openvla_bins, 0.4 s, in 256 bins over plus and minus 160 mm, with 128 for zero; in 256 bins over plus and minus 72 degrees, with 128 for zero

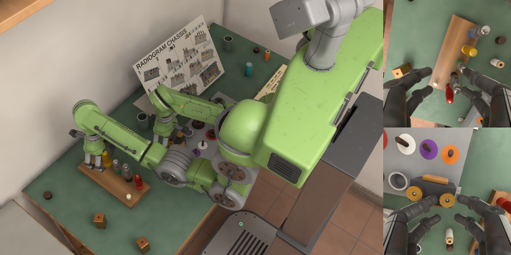R -95 53 1465, -1 59 81, -40 73 -54, 32, tips 18 -23 147, 18 24 147, -18 19 146, -18 -19 145. L -309 109 1348, 0 58 81, 31 -77 56, 50, tips 18 33 147, 18 -33 147, -18 -33 147, -18 33 147. Base. Camera 1341, 1 -59 -81

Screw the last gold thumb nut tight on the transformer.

129 137 121 129 80 62 64 128 128 128 128 128 128 128 129 128 128 127 129 128 128 128 128 128 128 102 128 128 128 128 128 128 128 128 128 128 128 128 128 128 128
